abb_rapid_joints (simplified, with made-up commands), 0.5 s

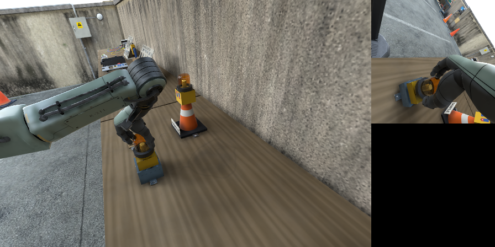R joints -13 39 63 37 -110 -119, 625 237 151, 17 13 -98, -74 67 -3, 69, tips 20 12 149, 31 99 150, 8 100 150, -13 49 77. Torso joints 793. Base. Camera 699 -263 503, 14 83 -53, 97 -22 -9
MoveAbsJ [-12.7,38.7,62.6,37.2,-110.3,-119.0], v10, fine, tool0;
g_MoveTo 68.6;
Set_thumb [19.8,11.8,149.1];
Set_index [30.7,99.1,149.9];
Set_middle [8.2,99.9,150.2];
Set_ring [-13.3,49.1,76.5];
Set_torso [793.0];
Set_base [0.0,0.0,0.0];

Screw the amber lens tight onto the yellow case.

MoveAbsJ [-16.0,52.4,36.0,28.9,-112.0,-127.6], v300, fine, tool0;
g_MoveTo 68.9;
Set_thumb [19.9,11.5,149.1];
Set_index [30.6,99.3,149.9];
Set_middle [8.2,100.2,150.2];
Set_ring [-13.3,48.5,79.3];
Set_base [0.1,0.0,0.0];
